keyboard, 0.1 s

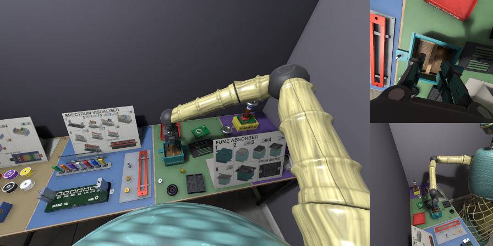R -76 714 502, 0 100 0, 98 0 18, 38. Base. Head 6 46. Camera 849, 0 72 70, 100 0 0

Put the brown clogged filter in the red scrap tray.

> f13 s1 x1
